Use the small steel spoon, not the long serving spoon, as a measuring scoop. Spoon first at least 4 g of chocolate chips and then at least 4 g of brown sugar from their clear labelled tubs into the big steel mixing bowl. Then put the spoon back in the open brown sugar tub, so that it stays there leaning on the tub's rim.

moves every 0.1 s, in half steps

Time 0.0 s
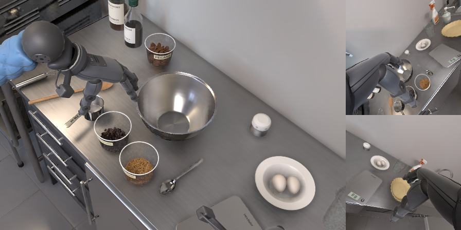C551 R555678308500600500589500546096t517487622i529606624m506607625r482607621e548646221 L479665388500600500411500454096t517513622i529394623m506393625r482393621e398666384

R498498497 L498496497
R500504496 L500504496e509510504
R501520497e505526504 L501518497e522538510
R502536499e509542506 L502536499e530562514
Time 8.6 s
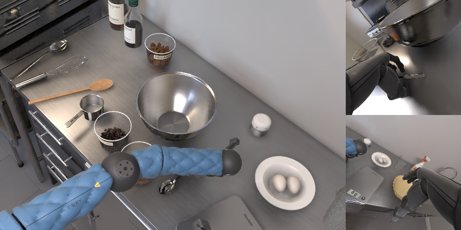C551 R555689308500600500589500546096t517487622i529606624m506607625r482607621e551658222 L535764405505599514592501461012t517473607i526433609m506456574r487460567e485698363

L496504498
Lt500502501
hold
Lt500499501i500503500
L495498496t500496501i500505500
L495492496
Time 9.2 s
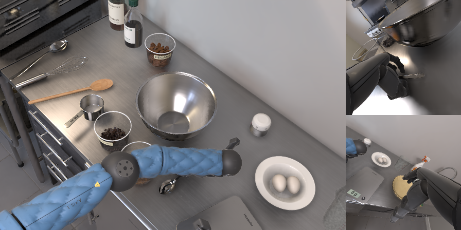C551 R555689308500600500589500546096t517487622i529606624m506607625r482607621e551658222 L535764405505599514592501461010t518473607i526436609m506456574r487460567e485697363

L496492498i500505500
Lt500498500i500505500
Lt500498500i500505500
Lt500498500i500505500
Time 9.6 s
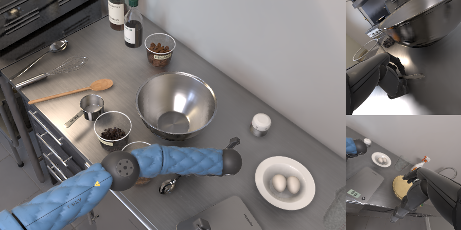C551 R555689308500600500589500546096t517487622i529606624m506607625r482607621e551658222 L535763405505599514592501461003t518469608i525442609m506456574r487460567e485697363

Lt500497500i500505500
Lt500496500i500505500
L495492496t500496500i500505500
L495486496t500498498i500502498r500500499
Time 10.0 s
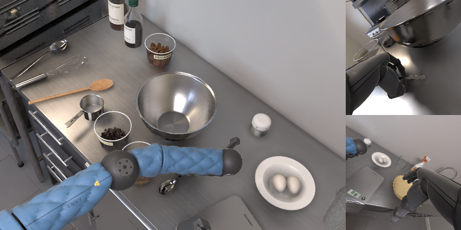C551 R555689308500600500589500546096t517487622i529606624m506607625r482607621e551658222 L535763404505599514592501461000t517467608i524447610m506456574r487460567e485697363

L495480496t501497497i500503497m500500498r500500497e504488495
L492476495m500500497
L492468491t501495499i500504499m500500497r500500497
L489464490m500500497r500500498
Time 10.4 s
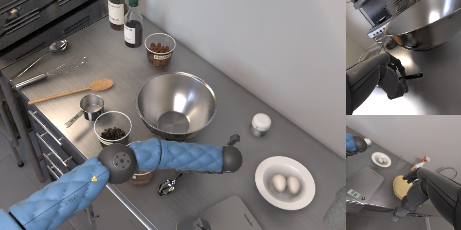C551 R555689308500600500589500546096t517487622i529606624m506607625r482607621e551658222 L534757404505599514592501461000t517466608i524448608m506456571r487460563e483692365

L489458490m500500497r500499498
L489456490t501495498r500499498
L492454491
L494456494m500500499r500500498
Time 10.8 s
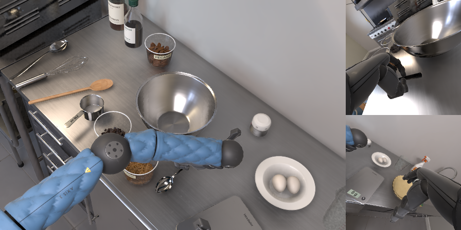C551 R555689308500600500589500546096t517487622i529606624m506607625r482607621e551658222 L533748402505599514592501461000t517466608i524447609m506456569r487459561e480686368

L495460496t501496498m500500498
L497466495r500499498
L498480497m500500498
hold
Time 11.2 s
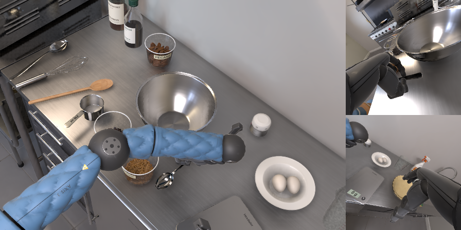C551 R555689308500600500589500546096t517487622i529606624m506607625r482607621e551658222 L533743402505599514592501461000t517466608i524447609m506456567r487458559e479683368

hold
hold
L494478494500506500500
L493458493498512501500e489470502
L490444492497516499500
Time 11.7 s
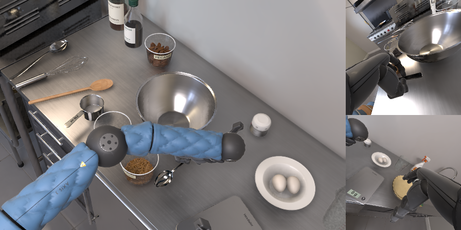C551 R555689308500600500589500546096t517487622i529606624m506607625r482607621e551658222 L532739402505599513590501457000t517466608i524447609m506456566r487458559e477680369

L491442489496518500500
L489438490497520502500
L489438490497520502500
L488440488497522499500r500500499
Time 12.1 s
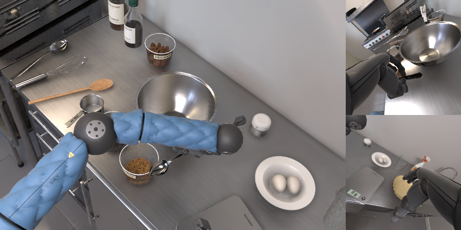C551 R555689308500600500589500546096t517487622i529606624m506607625r482607621e551658222 L531727400506599510583500444000t517466608i524447609m506456566r487458559e471672372

L489446486497524499500
L490458487497528502500
L490470487495530503500r500500501
L489480486494532501500e473482509
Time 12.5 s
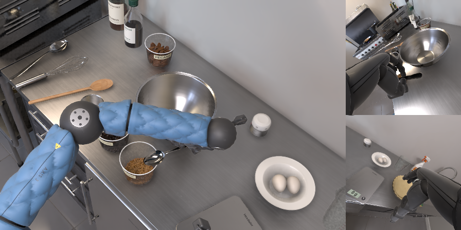C551 R555689308500600500589500546096t517487622i529606624m506607625r482607621e551658222 L529718397507600505569499428000t517466608i524447609m506456566r487458558e465666374

L489488486496534500500
L486494485496534500500
L485498483494536501500r500500499
L483498484494536501500
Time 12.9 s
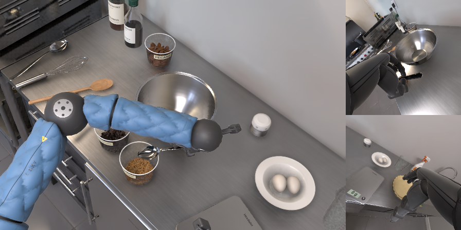C551 R555689308500600500589500546096t517487622i529606624m506607625r482607621e551658222 L526717394507600499548496412000t517466608i524447609m506456566r487458559e456664378

L482500485494536501500t501495497
L479500485494536501500
L474498485494536501500t501496498
L473496486494536501500t502495498e456504515
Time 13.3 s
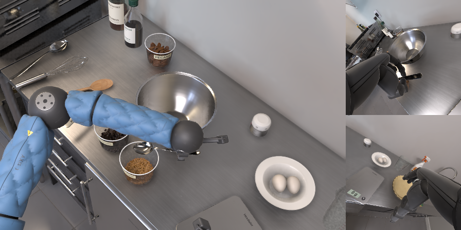C551 R555689308500600500589500546096t517487622i529606624m506607625r482607621e551658222 L522717391505600493522492403000t517466608i524447609m506456566r487458558e446665382

L471498487496536500500e456502513
L468498487496536500500t502496498
L467498488494536501500
L466496490494536501500t501496498
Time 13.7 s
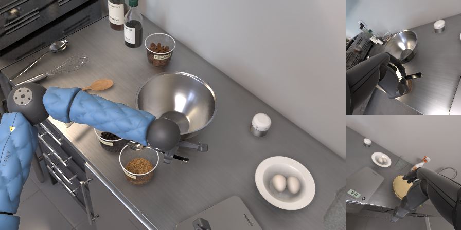C551 R555689308500600500589500546096t517487622i529606624m506607625r482607621e551658222 L515717389502599488494488401000t517466608i524447609m506456566r487458558e435667385

L464496491494536501500t501495498m500499499
L463494492494536501500
L461494493494536501500
L457496496494536501500
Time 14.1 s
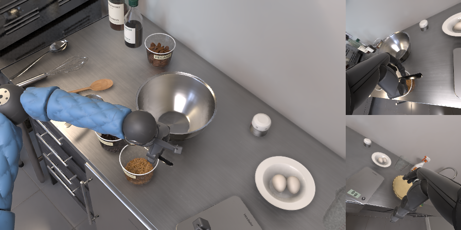C551 R555689308500600500589500546096t517487622i529606624m506607625r482607621e551658222 L507717388497599484467484407000t517466608i524447609m506455565r487458558e422672388

L457496498495536503500
L456494501497538502500t502496498
L454494502496538500500
L453494503494536501500
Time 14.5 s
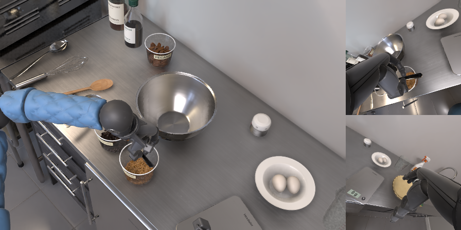C551 R555689308500600500589500546096t517487622i529606623m506607625r482607621e551658221 L497717388491598482442480421000t517466608i524447609m506455565r487458558e409679388

L453494508494536501500
L452494510494536501500
L451494511494536501500
L452494513497538502500
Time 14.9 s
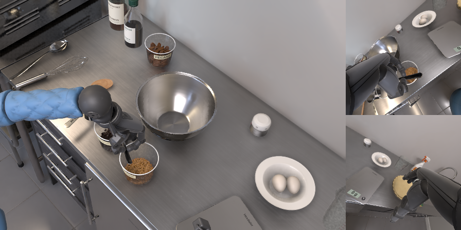C551 R555689308500600500589500546096t517487622i529606624m506607625r482607621e551658221 L486716391486597480423476440000t517466608i524447609m506455565r487458558e399686386

L451494516497538502500m500501501r500500501
L452492518494536501500m500501502
L453494519494536501500r500501502
L454494521497534502500m500500502
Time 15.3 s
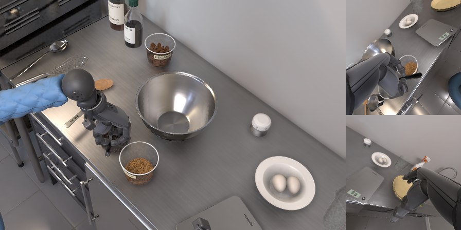C551 R555689308500600500589500546096t517487622i529606624m506607625r482607621e551658221 L477716395480596481411474462000t517466608i524447609m506456567r487458559e392691384

L457494522497532502500
L461494521497528502500r500500501
L468494517497524502500
L482494509498514501500
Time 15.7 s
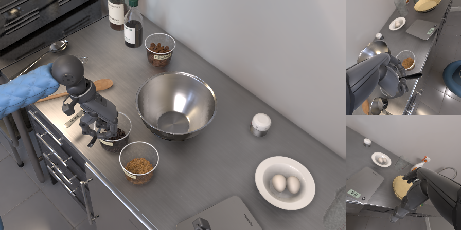C551 R555689308500600500589500546096t517487622i529606624m506607625r482607621e551658221 L468715400475595483405472484000t517466608i524447609m506456568r487459561e390693383

L494496501500506500500
Lm500500499r500500499
Lr500500498
Lm500500498
hold
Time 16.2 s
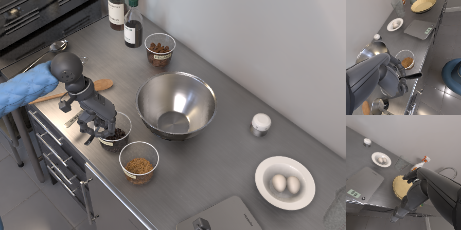C551 R555689308500600500589500546096t517487622i529606624m506607625r482607621e551658221 L466715401474595484405472489000t517466608i524447609m506456567r487459559e390693383

hold
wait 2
L501508502496500500500
L502520508488500500500
L504526514483500499500
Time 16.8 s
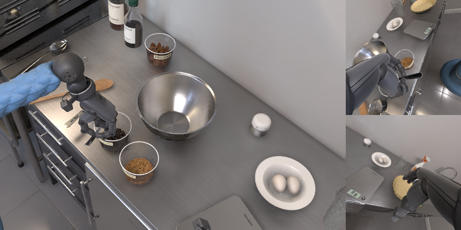C551 R555689308500600500589500546096t517487622i529606624m506607625r482607621e551658221 L467717402474594480405471490000t517466608i524447609m506456566r487459559e391693383

L503530517480500498500
L503534517481502500500r500499499
L504536518481502500500
L504536518481500500500
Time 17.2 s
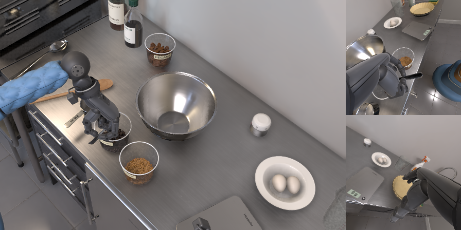C551 R555689308500600500589500546096t517487622i529606624m506607625r482607621e551658221 L468725406474590466404471496000t517466608i524447609m506456566r487458558e393692384

L504534518486500499500t502495497m500500501r500500501
L505528516491500501500r500501502
L504524514496500500500
L503520512497500499500m500500501
